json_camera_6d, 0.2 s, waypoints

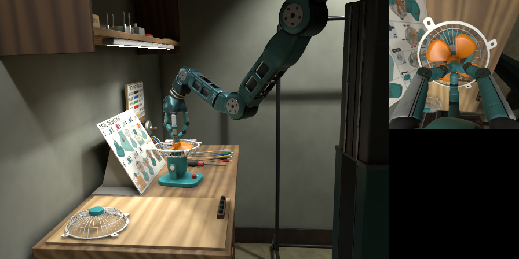R -71 22 1509, 3 98 19, 83 8 -55, 9, tips 0 -12 152, 11 6 152, -12 7 153. Base. Camera 495, -3 -98 -19
{"arm": {"position": [-0.071, 0.022, 1.509], "rotation": [0.559, -0.176, 0.810, 0.828, 0.079, -0.555], "gripper": 0.009, "thumb": [0.000, -0.012, 0.152], "index": [0.011, 0.006, 0.152], "middle": [-0.012, 0.007, 0.153]}, "base": [0.000, 0.000, 0.000]}

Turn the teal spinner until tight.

{"arm": {"position": [-0.073, 0.024, 1.510], "rotation": [0.563, -0.178, 0.807, 0.826, 0.082, -0.558], "gripper": 0.009, "thumb": [0.000, -0.013, 0.153], "index": [0.011, 0.007, 0.153], "middle": [-0.011, 0.007, 0.153]}, "base": [0.000, 0.000, 0.000]}
